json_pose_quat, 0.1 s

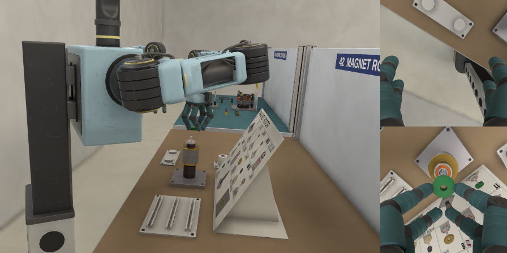R 368 83 1054, -1 -1 -100, 95 31 -1, 25, tips 19 -20 130, 19 21 131, -19 9 128, -19 -10 127. L 310 352 1075, 0 0 -100, 0 -100 0, 112, tips 19 66 131, 19 -66 131, -19 -66 131, -19 66 131. Base. Camera -139 -888 1314, 43 87 -23, 90 -43 5
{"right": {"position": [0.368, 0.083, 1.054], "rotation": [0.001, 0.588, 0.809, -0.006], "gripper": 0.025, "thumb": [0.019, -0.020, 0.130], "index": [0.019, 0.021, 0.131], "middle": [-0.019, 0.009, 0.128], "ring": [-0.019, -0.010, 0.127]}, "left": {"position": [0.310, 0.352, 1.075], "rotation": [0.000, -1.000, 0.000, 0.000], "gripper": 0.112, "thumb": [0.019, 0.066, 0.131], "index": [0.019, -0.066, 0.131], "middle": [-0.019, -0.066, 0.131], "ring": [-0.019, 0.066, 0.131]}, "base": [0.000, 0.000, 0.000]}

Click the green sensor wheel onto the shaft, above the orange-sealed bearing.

{"right": {"position": [0.366, 0.088, 1.037], "rotation": [-0.001, 0.580, 0.814, 0.000], "gripper": 0.010, "thumb": [0.019, -0.013, 0.128], "index": [0.019, 0.009, 0.127], "middle": [-0.019, 0.009, 0.127], "ring": [-0.019, -0.009, 0.127]}, "left": {"position": [0.310, 0.351, 1.076]}}
